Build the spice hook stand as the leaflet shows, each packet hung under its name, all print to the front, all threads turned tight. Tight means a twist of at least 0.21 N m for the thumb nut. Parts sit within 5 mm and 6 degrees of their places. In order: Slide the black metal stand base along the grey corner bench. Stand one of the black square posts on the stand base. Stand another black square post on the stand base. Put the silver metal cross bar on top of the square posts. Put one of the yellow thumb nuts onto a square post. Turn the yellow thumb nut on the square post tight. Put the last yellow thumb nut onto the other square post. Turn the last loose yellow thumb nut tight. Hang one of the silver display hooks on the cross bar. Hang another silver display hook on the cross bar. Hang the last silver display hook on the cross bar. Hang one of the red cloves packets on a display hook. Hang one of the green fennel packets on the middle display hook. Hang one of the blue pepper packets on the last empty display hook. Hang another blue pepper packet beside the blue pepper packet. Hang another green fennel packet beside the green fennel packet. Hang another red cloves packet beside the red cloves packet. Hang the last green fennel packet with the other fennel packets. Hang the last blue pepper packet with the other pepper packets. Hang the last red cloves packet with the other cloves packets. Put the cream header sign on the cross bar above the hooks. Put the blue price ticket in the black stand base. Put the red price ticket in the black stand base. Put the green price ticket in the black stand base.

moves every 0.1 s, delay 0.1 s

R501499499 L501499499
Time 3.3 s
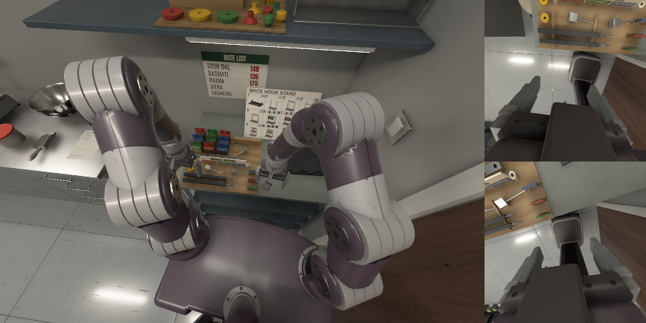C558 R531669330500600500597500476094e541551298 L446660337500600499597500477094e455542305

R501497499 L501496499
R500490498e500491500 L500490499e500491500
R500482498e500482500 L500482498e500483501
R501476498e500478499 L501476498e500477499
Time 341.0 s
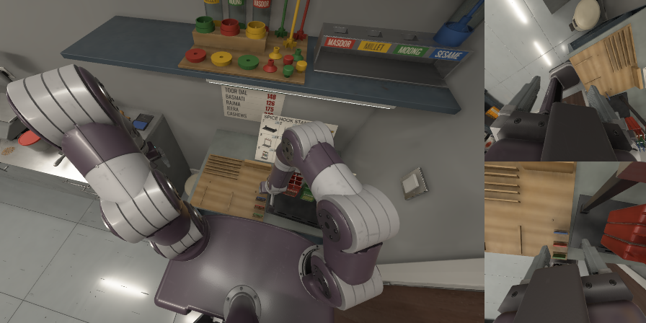C558 R533701335500596528600500502064e536577309 L418651332500600500581500559094e446540296

R496522503504507500500
R496521503504507500500
R495530504505510499500
R494543506507512499500
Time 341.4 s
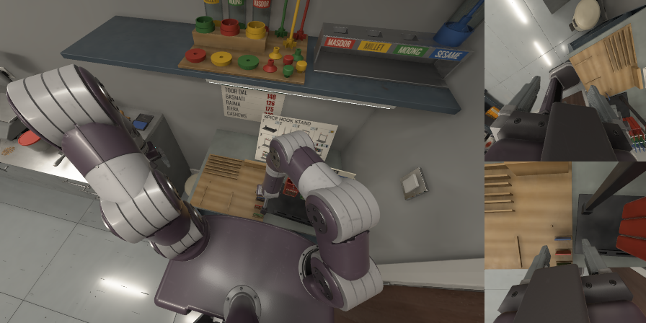C558 R531712337504594533599500490064e531588311 L418650332500600500581500559094e446540295

R495542505506510499500e501552466 Le500499500
R498531501504505500500
R499517497502502501500
R500506498e498506500
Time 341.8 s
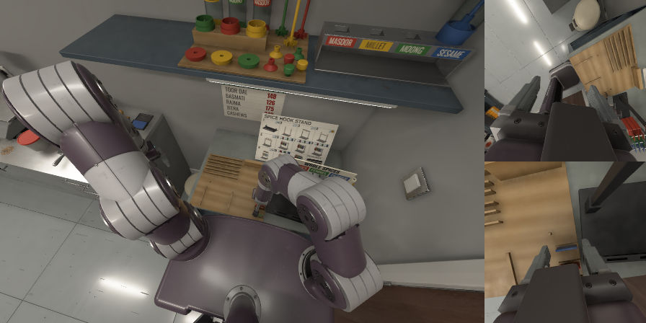C558 R530727339510592539597499476064e529606304 L419650332500600500581500559094e446539295

Re496500506
R500500499e497499505
Re499499503
Re500500501
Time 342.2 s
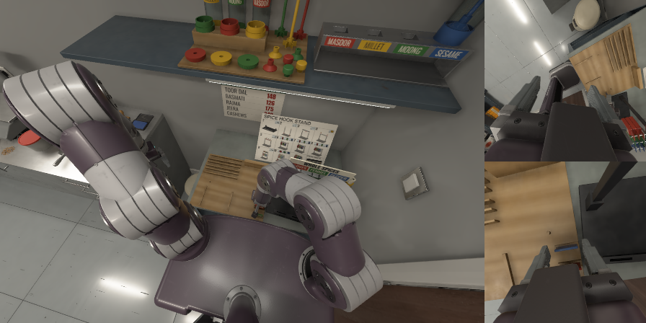C558 R529730339510591539597499476064e528609305 L418650332500600500581500559094e445539296

Re500500500
Re500499500
Re500500500
Re500500500
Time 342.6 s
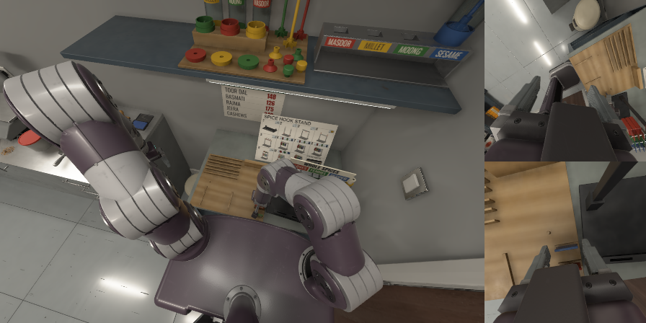C558 R529730339510591539597499476064e528609305 L418650332500600500581500559094e446539296

Re500500500
Re500500500
Re500500500
Re500500500
R502499499e501500501
Re501500501
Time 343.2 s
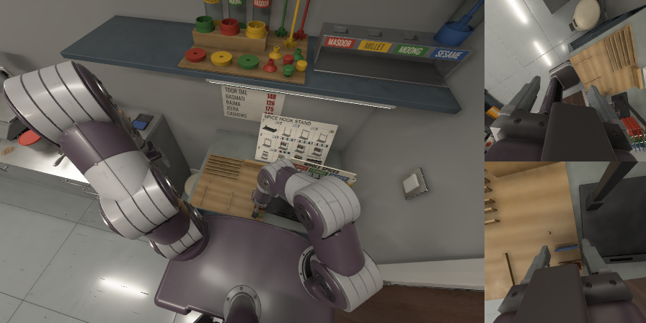C558 R529730339510591539597499476064e528609305 L418650332500600500581500559094e446539296

R502500499e500500500
Re500500500
Re500500500
Re500499500
Re499499500
Re499499500
hold
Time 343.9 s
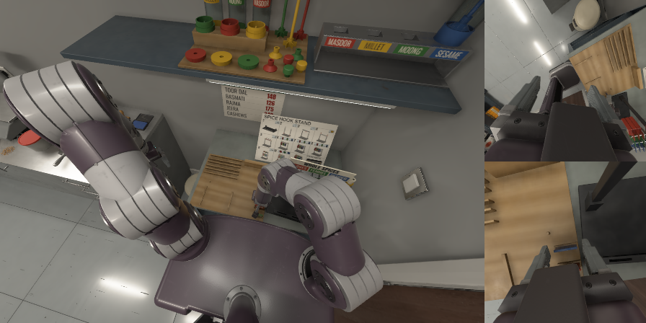C558 R530730339510591539597499476064e528609305 L418650332500600500581500559094e446539296

hold
R500500498501499501500
R499502498
R500506498501499501500
R500508499
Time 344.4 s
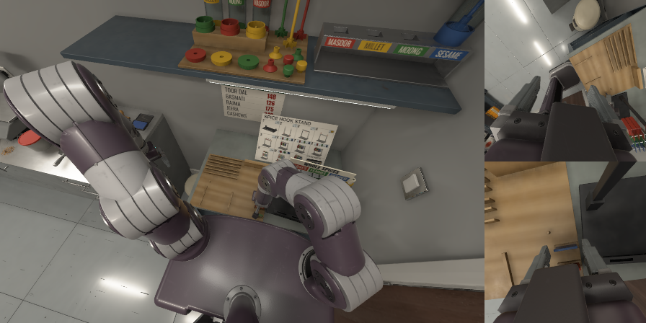C558 R529731339509591540597500477064e529610305 L418650332500600500581500559094e446539296

R501510499
R500511499
R500509499
R500506499
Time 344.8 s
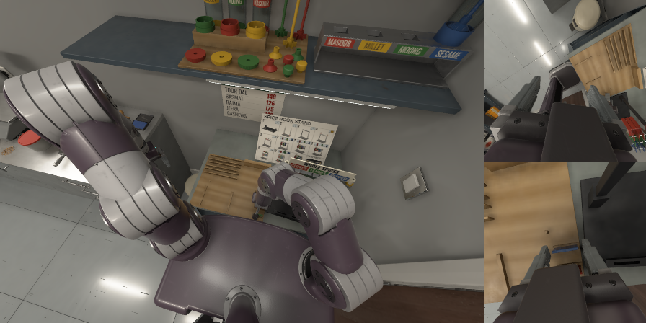C558 R529735339509591540597501477064e529614305 L418650332500600500581500559094e446539296

R501503499
hold
hold
R501499498500500500476
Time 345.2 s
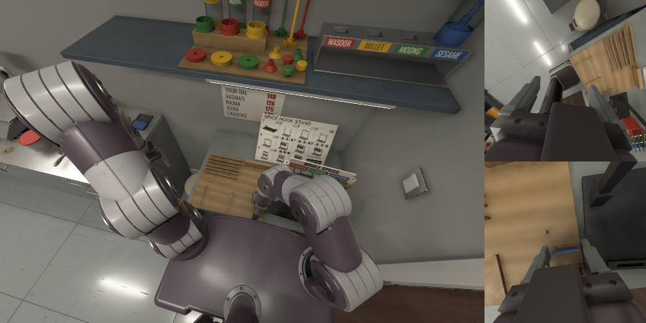C558 R529737339509591540597501477064e529616305 L418650332500600500581500559094e446539296

hold
hold
hold
R501498499
R501490499
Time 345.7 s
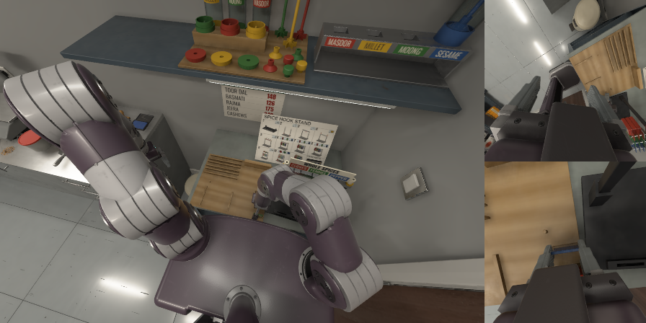C558 R529737339509591540597501477049e529616305 L418650332500600500581500559094e446539296

R502480498
R508471491
R516467483499499500500
R526478472498499500500
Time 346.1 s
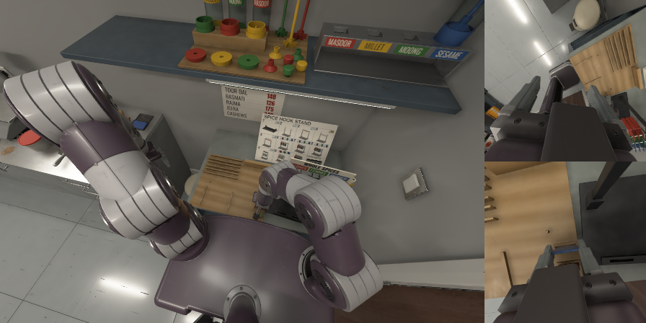C558 R530729337508591540597501477049e530608304 L418650332500600500581500559094e446539296

R535492463498500500500
R539499461498501500500
R541501462e528501502 Le500500499
R544502466498503500500e534504509
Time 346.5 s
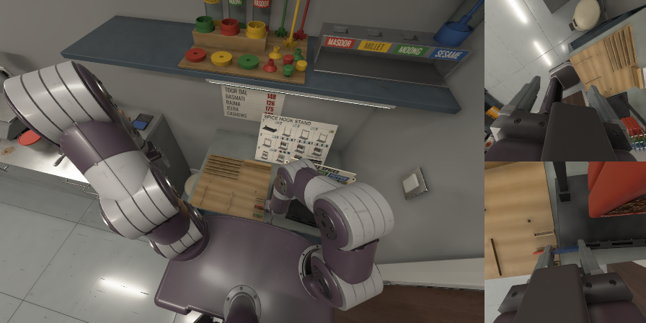C558 R544724324507592538598501478049e540601300 L418650332500600500581500559094e446539296

R546502471498505500500e544505508 Le499499502
R549503477498506500500
R552503482499507500500
R554502487501506500500
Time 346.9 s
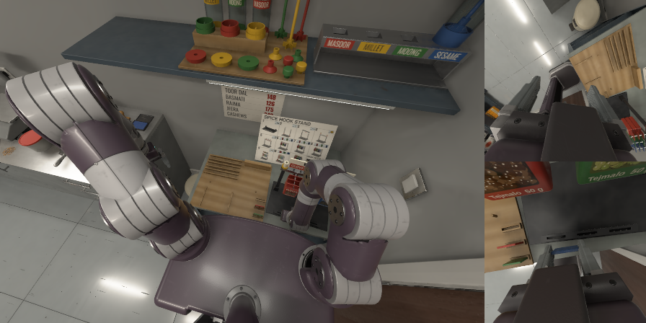C558 R564725311509593535596501473049e560604303 L418651332500600500581500559094e445540296

R554503492502504499500
R553505495503501498500
R548508496503499497500
R531513497502499497500
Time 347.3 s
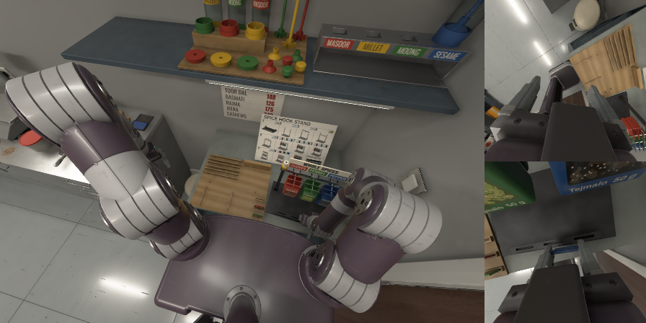C558 R586727307510592537595502468049e586606294 L418651332500600500581500559094e445540297

R514516499
R505510500
R501503500
hold
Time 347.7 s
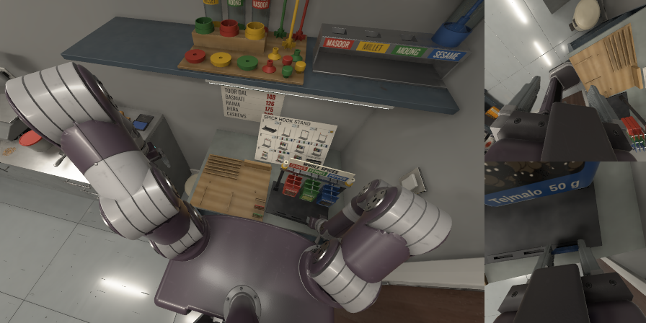C558 R594733306512591539595501469049e593611290 L418651332500600500581500559094e445540297

hold
R501500499
hold
hold
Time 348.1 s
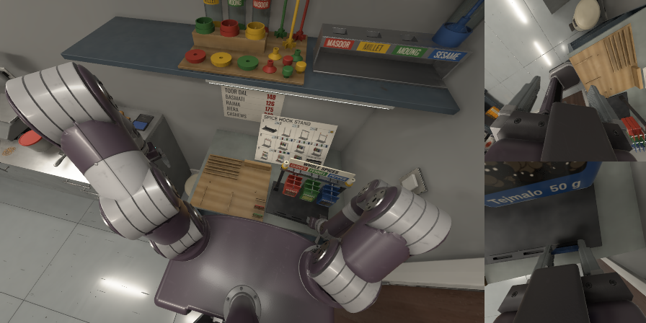C558 R595733307512591539595500469049e593612290 L418651332500600500581500559094e445540297

hold
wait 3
R499500499
hold
hold
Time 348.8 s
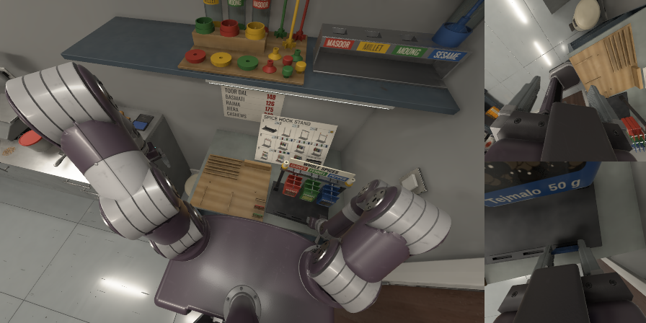C558 R594733307512591538595500469049e593612290 L418651332500600500581500559094e445540297

hold
R500500499501500500500
R501501499
R501503499
R500504499
